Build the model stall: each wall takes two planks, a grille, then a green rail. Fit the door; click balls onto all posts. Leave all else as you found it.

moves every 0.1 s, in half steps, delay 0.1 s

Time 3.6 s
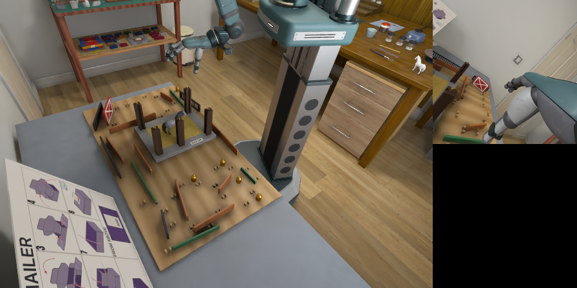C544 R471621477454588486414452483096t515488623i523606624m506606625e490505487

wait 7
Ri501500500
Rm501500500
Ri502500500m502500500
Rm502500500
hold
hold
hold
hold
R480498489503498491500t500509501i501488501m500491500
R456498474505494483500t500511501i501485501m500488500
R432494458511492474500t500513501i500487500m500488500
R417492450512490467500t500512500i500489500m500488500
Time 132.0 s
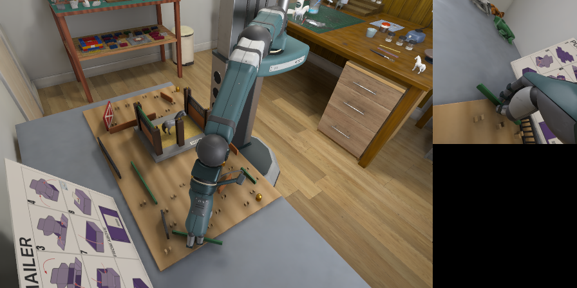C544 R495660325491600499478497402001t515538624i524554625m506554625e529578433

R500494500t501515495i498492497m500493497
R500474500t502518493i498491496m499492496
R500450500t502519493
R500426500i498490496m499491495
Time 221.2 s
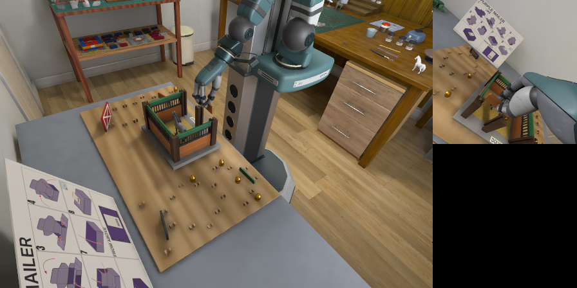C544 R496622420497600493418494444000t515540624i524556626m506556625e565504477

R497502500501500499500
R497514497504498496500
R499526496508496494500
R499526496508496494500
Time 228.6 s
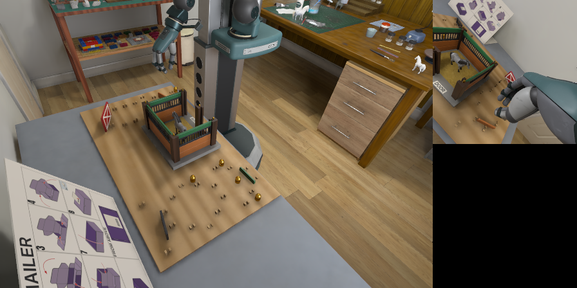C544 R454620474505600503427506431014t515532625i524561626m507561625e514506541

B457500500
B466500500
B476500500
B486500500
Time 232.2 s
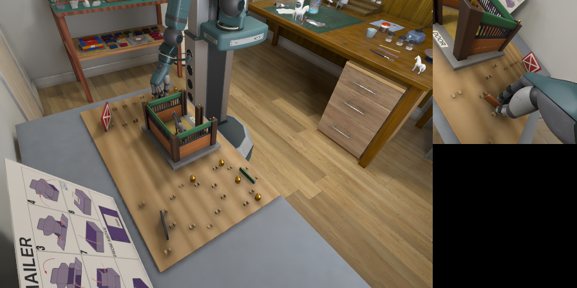C544 R449657477507599509437512423003t515536626i525554627m507555626e485522527

R501502501t502518493i498494496m499495496
Rt502516494
Ri498492497m500492497
Rt502514495
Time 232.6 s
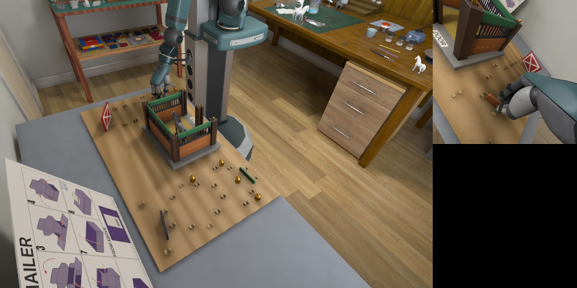C544 R450657477507599509438512423001t515539624i524555626m506556625e485522527

hold
hold
R500476500t502517494i497490496m498491496
R499450504500502500500t503520493i497489496m498490495
R493428516500506500500t503520492
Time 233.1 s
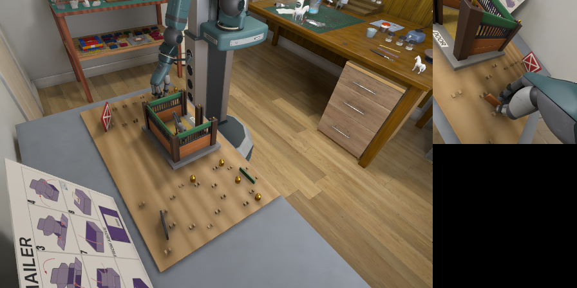C544 R449654477507599509437512423001t515539624i524555626m506555625e487519530

R483418531500510500500
R472412548497514500500i497488495m500490495
R467412563496518501500
R465416567496520501500
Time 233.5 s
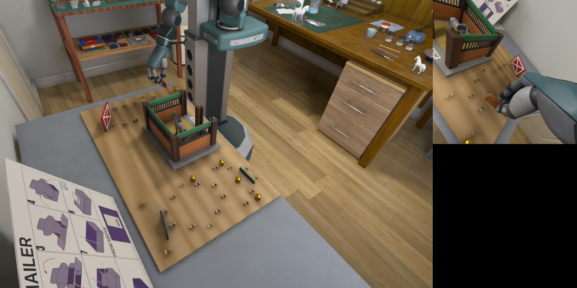C544 R446637485508599507431510428000t515540624i523555626m506555625e496510545

R465422564499520501500
R472438551500516500500
R479456538500512500500
R487478521
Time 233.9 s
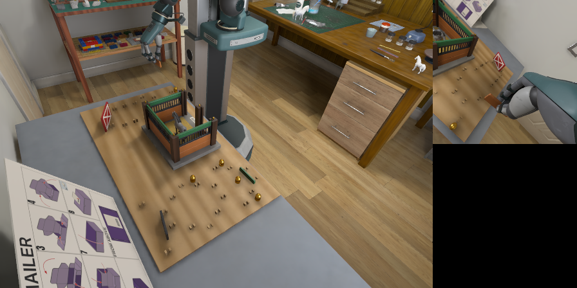C544 R441623495508600504423508436000t515540624i523554626m507555625e503506555

hold
hold
hold
hold
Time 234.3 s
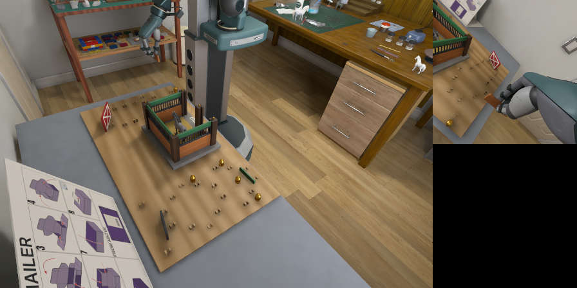C544 R439621498508600504422508439000t515540624i523554626m507555625e505505557

hold
B502500500
B509500500
B519500500
B529500500
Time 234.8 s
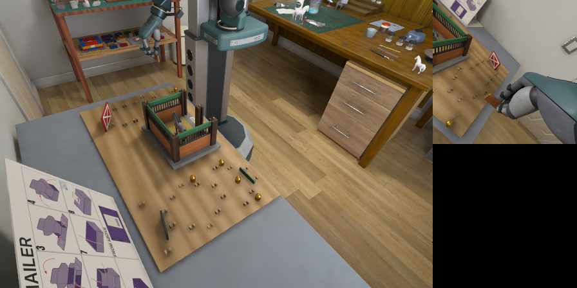C544 R440621497508600504422508439000t515540624i523554626m507555625e505505556

B538500500
B547500500
B554500500
B560500500
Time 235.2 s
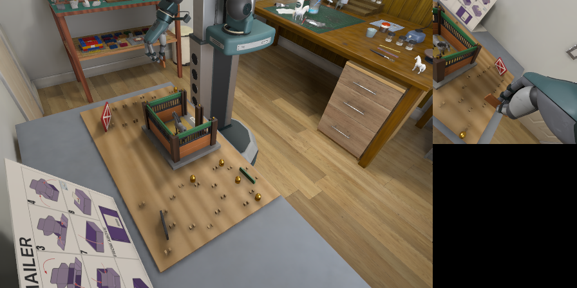C544 R448621485508600504422508439000t515540624i523554626m507555625e514505544

B565500500
B569500500
B571500501
B572500501
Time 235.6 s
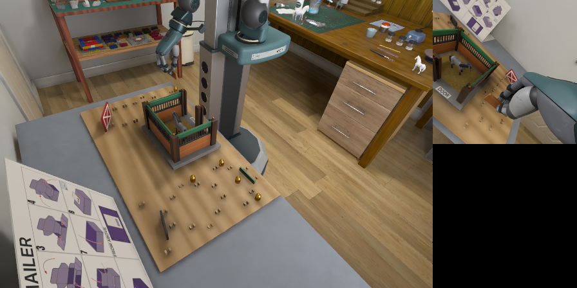C544 R466621460508600504422508439000t515540624i523554626m507555625e533505516

B571500500
B569500500
Ri498489495m499489494 B565500500
B559500500
